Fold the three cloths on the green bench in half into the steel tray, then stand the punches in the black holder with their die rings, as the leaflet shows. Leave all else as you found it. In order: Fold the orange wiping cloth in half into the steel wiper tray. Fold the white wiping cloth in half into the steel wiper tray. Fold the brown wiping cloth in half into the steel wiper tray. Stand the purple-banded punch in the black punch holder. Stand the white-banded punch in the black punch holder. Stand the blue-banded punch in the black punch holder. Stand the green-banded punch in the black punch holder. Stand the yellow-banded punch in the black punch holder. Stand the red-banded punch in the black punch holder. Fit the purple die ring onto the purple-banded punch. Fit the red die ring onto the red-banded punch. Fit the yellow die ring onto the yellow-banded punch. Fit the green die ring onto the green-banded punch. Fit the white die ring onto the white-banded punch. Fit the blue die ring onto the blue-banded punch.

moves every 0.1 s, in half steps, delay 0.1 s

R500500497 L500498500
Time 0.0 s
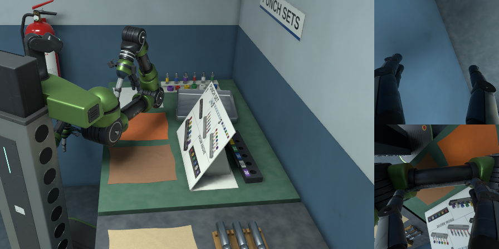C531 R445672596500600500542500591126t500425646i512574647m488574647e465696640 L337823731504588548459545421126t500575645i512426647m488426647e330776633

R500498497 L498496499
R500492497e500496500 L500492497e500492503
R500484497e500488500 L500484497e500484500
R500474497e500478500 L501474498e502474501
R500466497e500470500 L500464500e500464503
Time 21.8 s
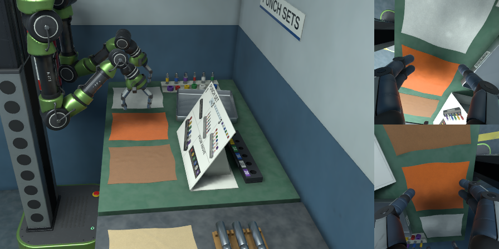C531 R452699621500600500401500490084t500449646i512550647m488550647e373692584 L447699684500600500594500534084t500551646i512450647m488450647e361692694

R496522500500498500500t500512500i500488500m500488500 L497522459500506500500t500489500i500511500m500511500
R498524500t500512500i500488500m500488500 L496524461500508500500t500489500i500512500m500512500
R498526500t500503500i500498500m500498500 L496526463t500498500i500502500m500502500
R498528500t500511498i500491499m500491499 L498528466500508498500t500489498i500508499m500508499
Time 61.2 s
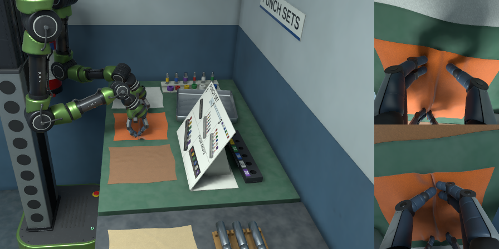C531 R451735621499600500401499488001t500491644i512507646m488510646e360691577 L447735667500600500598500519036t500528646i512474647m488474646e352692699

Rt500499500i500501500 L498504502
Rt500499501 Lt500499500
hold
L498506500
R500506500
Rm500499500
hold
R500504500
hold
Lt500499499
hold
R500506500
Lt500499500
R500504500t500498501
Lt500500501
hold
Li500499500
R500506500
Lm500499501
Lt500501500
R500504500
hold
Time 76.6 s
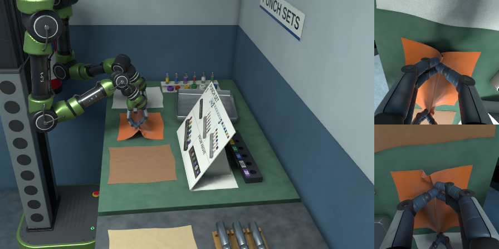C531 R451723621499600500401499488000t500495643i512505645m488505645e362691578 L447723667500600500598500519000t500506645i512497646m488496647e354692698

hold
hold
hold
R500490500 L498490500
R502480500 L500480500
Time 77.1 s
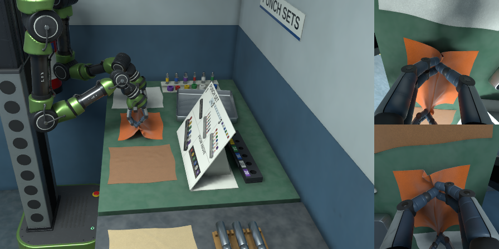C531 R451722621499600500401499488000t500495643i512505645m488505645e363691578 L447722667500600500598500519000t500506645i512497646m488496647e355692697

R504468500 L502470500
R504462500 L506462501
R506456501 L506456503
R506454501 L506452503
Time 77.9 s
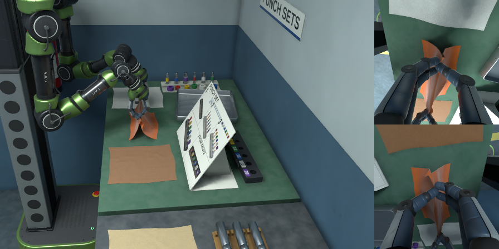C531 R453711622499600500401499488000t500495643i512505645m488505645e368692581 L449711667500600500598500519000t500506645i512497646m488496647e360692695

R508446501 L508448501
R508448501 L506448501
R506452501 L506450501
R506454501 L506454501
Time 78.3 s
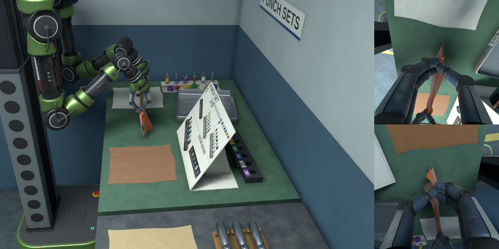C531 R455702622499600500401499488000t500495643i512505645m488505645e374692584 L450702667500600500598500519000t500506645i512497646m488496647e366692692

R504460500 L504460500
R504466500 L504466500
R502478500
L500488502
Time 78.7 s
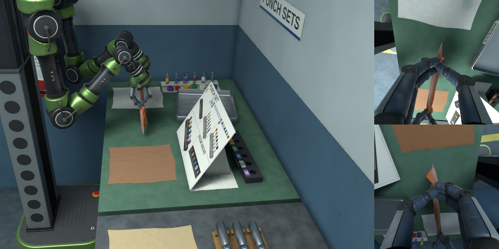C531 R456695622499600500401499488000t500495643i512505645m488505645e379692587 L452695667500600500598500519000t500506645i512497646m488496647e371692690

R498494500
hold
L498498500
hold
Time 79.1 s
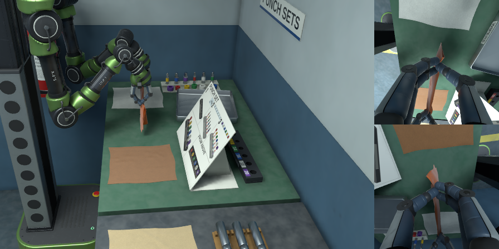C531 R456694622499600500401499488000t500495643i512505645m488505645e380692588 L452694668500600500598500519000t500506645i512497646m488496647e372691690

hold
hold
hold
hold
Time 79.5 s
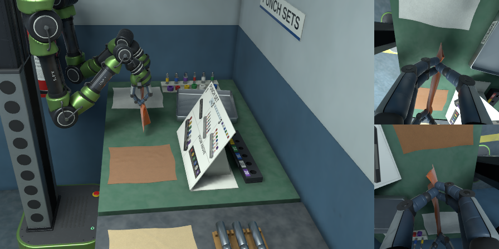C531 R456694622499600500401499488000t500495643i512505645m488505645e380692588 L452694668500600500598500519000t500506645i512497646m488496647e372691690

hold
hold
hold
hold
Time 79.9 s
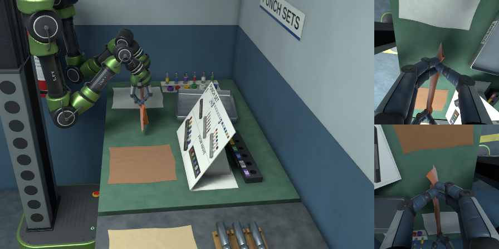C531 R456694622499600500401499488000t500495643i512505645m488505645e380692588 L452694668500600500598500519000t500506645i512497646m488496647e372691690

hold
hold
hold
hold
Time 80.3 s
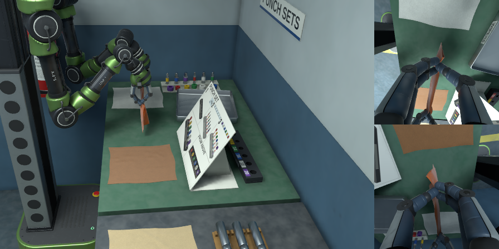C531 R456694622499600500401499488000t500495643i512505645m488505645e380692588 L452694668500600500598500519000t500506645i512497646m488496647e372691690

hold
hold
hold
hold
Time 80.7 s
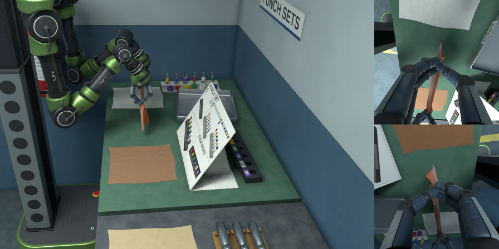C531 R456694622499600500401499488000t500495643i512505645m488505645e380692588 L452694668500600500598500519000t500506645i512497646m488496647e372691690

hold
B502506499
B507518498
B512533496
B516542495
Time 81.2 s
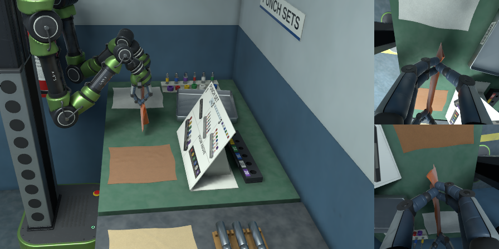C531 R457694624499600501401499488000t500495643i512505645m488505645e381692591 L452694669500600501598500518000t500506645i512497646m488496647e373691693

B517545494
B515540495
B510528497
hold
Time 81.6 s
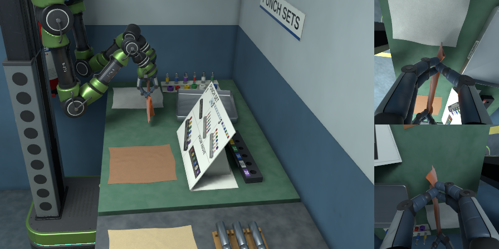C531 R462694644499600499401499489000t500495643i512505645m488505645e385692610 L458694690499600500599501517000t500506645i512497646m488496647e378691712

hold
hold
hold
hold
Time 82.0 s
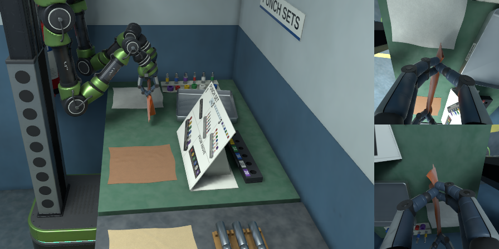C531 R462694644499600500401499490000t500495643i512505645m488505645e385692612 L458694689500600501599500516000t500506645i512497646m488496647e379691714

hold
hold
hold
hold
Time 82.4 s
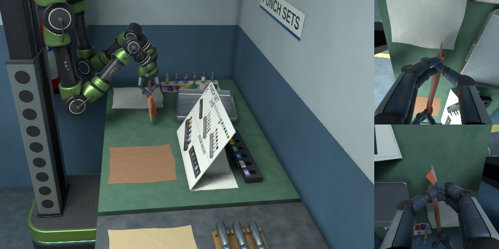C531 R463694645499600500401499490000t500495643i512505645m488505645e385692612 L459694691500600500599500517000t500506645i512497646m488496647e379691714

hold
hold
hold
hold
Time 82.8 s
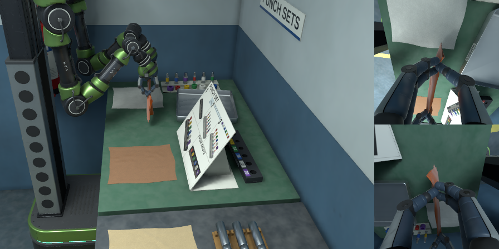C531 R462694645499600500401499490000t500495643i512505645m488505645e385692612 L458694690500600500599500517000t500506645i512497646m488496647e379691714

hold
hold
hold
hold
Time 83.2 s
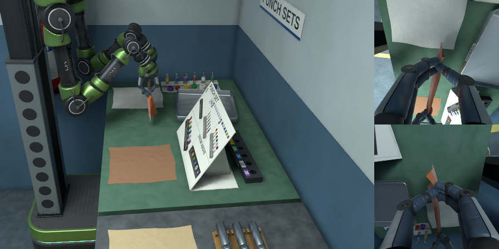C531 R462694645499600500401499490000t500495643i512505645m488505645e385692612 L459694690500600500599500517000t500506645i512497646m488496647e379691714

hold
hold
hold
hold
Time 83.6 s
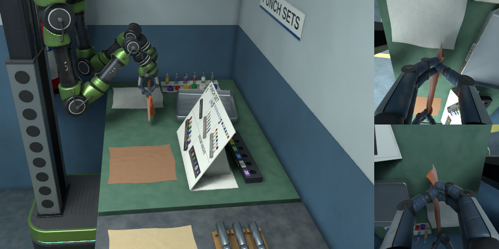C531 R462694645499600500401499490000t500495643i512505645m488505645e385692612 L459694690500600500599500517000t500506645i512497646m488496647e379691714

hold
hold
hold
hold
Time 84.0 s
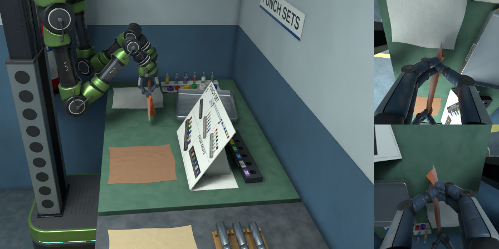C531 R462694645499600500401499490000t500495643i512505645m488505645e385692612 L459694690500600500599500517000t500506645i512497646m488496647e379691714

hold
R505496511 L507496511
R514492523500502498500 L516492524500500498500
R523490534 L527490535
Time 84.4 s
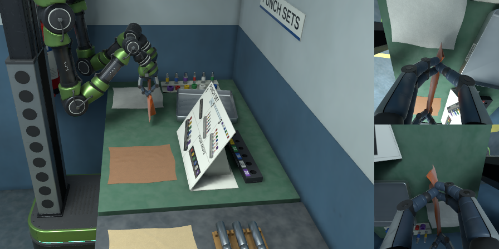C531 R462694645499600500401499490000t500495643i512505645m488505645e386692612 L459694691500600500599500517000t500506645i512497646m488496647e379691714

R528488541500502498500 L532488541500498498500
R532488543500502496500 L538488544500498498500
R536486546 L542486546500498496500
R540486548500502496500 L546486549
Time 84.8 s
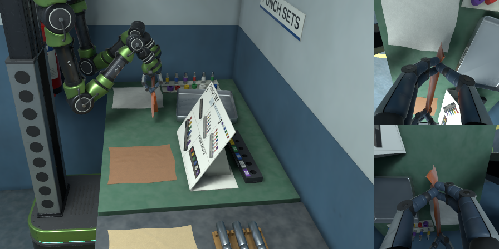C531 R467692651500600500400500491000t500495643i512505645m488505645e391691616 L464692697501600500599499517000t500506645i512497646m488496647e382691714

R544484548500502496500 L547486551502498496500
R548484549500504496500 L553486549502498496500
R550484547501504494500 L555486550503498494500
R554486547 L560486548501498494500
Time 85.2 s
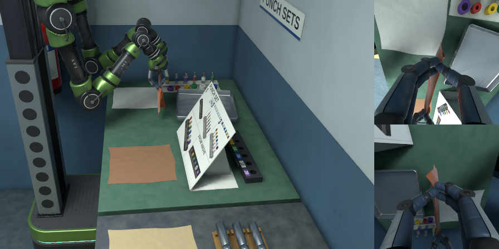C531 R474690659502600500400502492000t500495643i512505645m488505645e399689622 L472690705502600501598498518000t500506645i512497646m488496647e388690715

R556488544501504494500 L560488546501498494500
R556490542 L564488542
R559492538503504494500 L565492538501498494500
R561494534 L565494532
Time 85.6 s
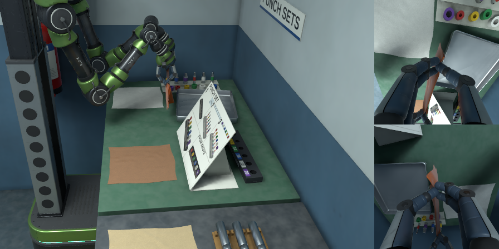C531 R483688666505600500400505494000t500495643i512505645m488505645e406686627 L482688712505600501598495519000t500506645i512497646m488496647e396688716

R561496530501502494500 L568496529503498494500
R564496526501502494500 L568498525503500494500
R566498522501502492500 L572498523
R572498521501502492500 L574498521501502494500
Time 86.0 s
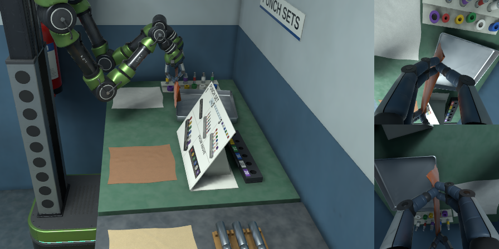C531 R494688672507600500400507496000t500495643i512505645m488505645e413683632 L494688717507600502598493520000t500506645i512497646m488496647e403685717

R575500517501502492500 L579498518501502492500
R579500514 L581498516
R581498512501502494500 L581498512501502492500
R582498508501500494500 L584500508
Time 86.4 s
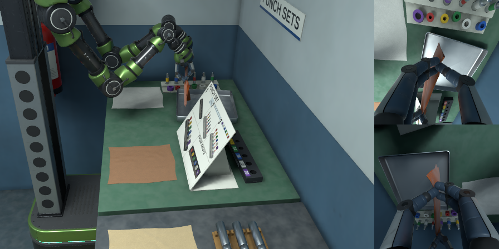C531 R506688675510599500401510497000t500495643i512505645m488505645e420679635 L506688721510599502598490519000t500506645i512497646m488496647e411682718

R584500506501500492500 L584500506503502492500
R584500500 L584500502
R585500498501502494500 L582500500503500492500
R583500494501502494500 L583500496501500492500
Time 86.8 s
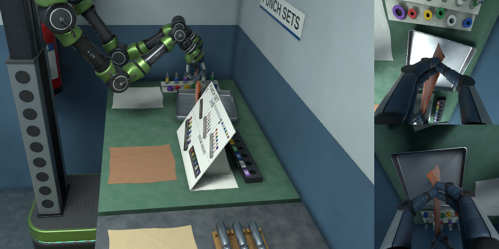C531 R520688677513599500401513497000t500495643i512505645m488505645e428674637 L521688722513599503598487518000t500506645i512497646m488496647e420677718

R583502492501502492500 L581502494
R581502490 L579502492501502494500
R580502488501502494500 L577502489501502494500
R576502485501502494500 L574502487
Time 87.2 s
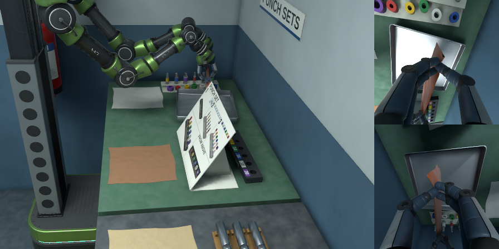C531 R534689676516599500401516498000t500495643i512505645m488505645e436668638 L534689722516599503597484518000t500506645i512497646m488496647e429671718

R572502485 L570502485501500494500
R566502482501500494500 L564502484501500494500
R562502484 L560502484
R556502483500500496500 L554502483500502496500
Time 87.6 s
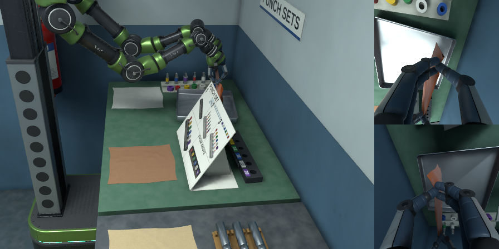C531 R547689674518598500402518499000t500496643i512505645m488505645e443661639 L547690719518598503597482517000t500506645i512497646m488496647e436663717

R550502485500502496500 L548500485500502496500
R533500489 L531500489
R517500494
hold
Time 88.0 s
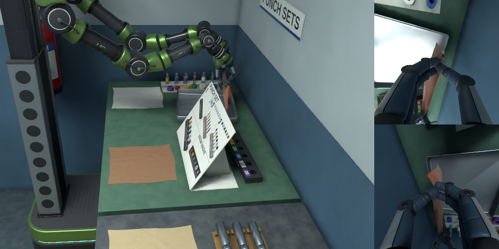C531 R555690671520598500402520499000t500496642i512505645m488505645e448656638 L555690717520598503597480516000t500506645i512497646m488496647e442657716

hold
R496498498
hold
hold
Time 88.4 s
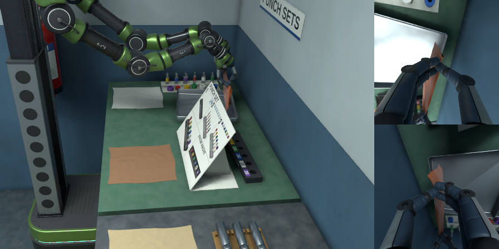C531 R556690671520598500402520499000t500496642i512505645m488505645e449655638 L556690717520598503597480516000t500506645i512497646m488496647e442657716

hold
hold
hold
hold
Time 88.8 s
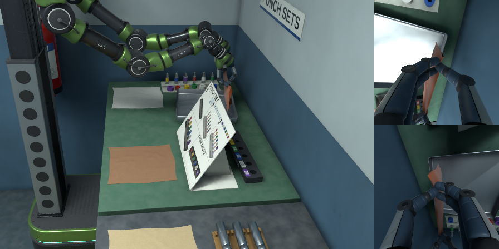C531 R556690671520598500402520499000t500496642i512505645m488505645e449655638 L556690717520598503597480516000t500506645i512497646m488496647e442657716

hold
hold
hold
hold
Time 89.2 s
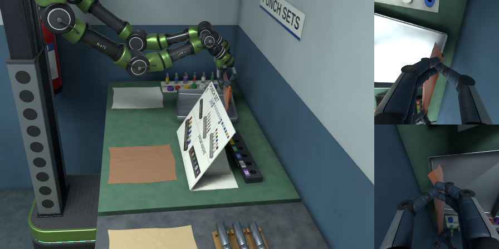C531 R556690671520598500402520499000t500496642i512505645m488505645e449655638 L556690717520598503597480516000t500506645i512497646m488496647e442657716

hold
hold
hold
hold
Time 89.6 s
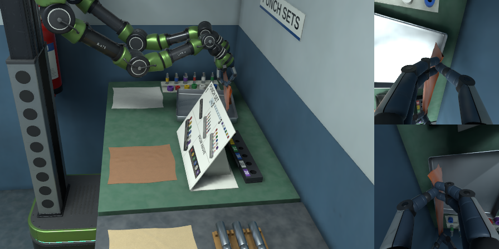C531 R556690671520598500402520499000t500496642i512505645m488505645e449655638 L556690717520598503597480516000t500506645i512497646m488496647e442657716

hold
hold
R498504498500500498500 L498504500500500498500
R496510498 L498510500
R496518498500500496500 L496516500502498496500
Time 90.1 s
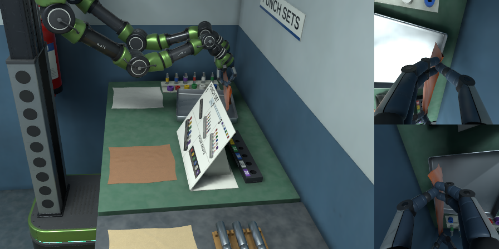C531 R556690671521598500402521499000t500496642i512505645m488505645e448655638 L556690717520598503597480516000t500506645i512497646m488496647e442657716

R494520497 L496520498
R494522497500500496500 L494522497502500496500
R494524497500498496500 L494524497500500496500
R492526497500498496500 L492526499501500494500
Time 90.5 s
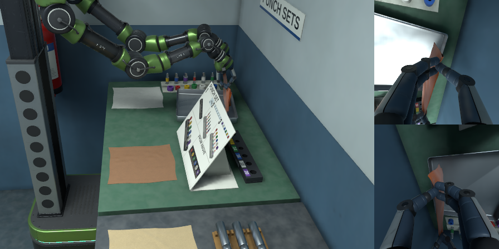C531 R556694671522597500403522499000t500496642i512505645m488505645e447657638 L556694717522598504596478516000t500506645i512497646m488496647e441658716

R490528497500500496500 L492526499501500494500
R488526497501500494500 L488528499501500494500
R484528498 L486526499501502494500
R480528498501500494500 L482528498
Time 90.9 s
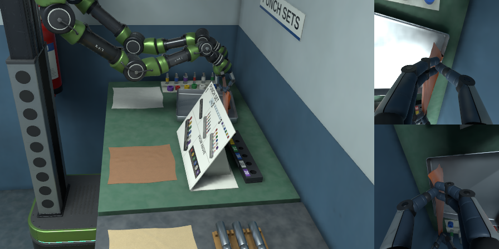C531 R555698671524597500403524499000t500496642i512505645m488505645e445660637 L555698717525597504595475516000t500506645i512497646m488496647e438661716

R478528498501500494500 L478530500501502494500
R474530499501500494500 L476530500501502494500
R474530499501500494500 L472530499503502494500
R472532499501500494500 L472530499503502494500
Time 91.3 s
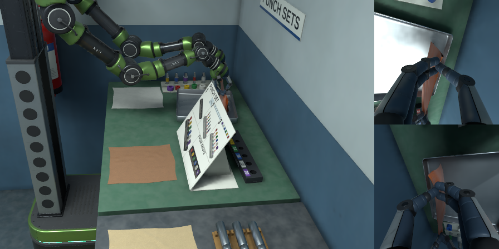C531 R552703670528596501404528499000t500496642i512505645m488505645e441665636 L552703716528596504595472515000t500506645i512497646m488496647e434666716

R474530499 L472530499
R472532499501500494500 L472532499500500496500
R472530499 L472530499501500494500
R470532497499500494500 L470532499501502494500
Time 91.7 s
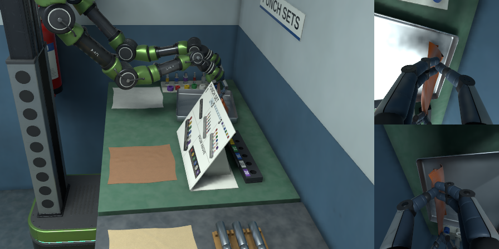C531 R548708671530595501405530499000t500496642i512505645m488505645e436669635 L548708716530595505594470514000t500506645i512497646m488496647e428671716

R470530497 L468530499501502494500
R468530499501500494500 L468530499501502494500
R468530499 L468530499
R466530499501500494500 L468530499500500496500
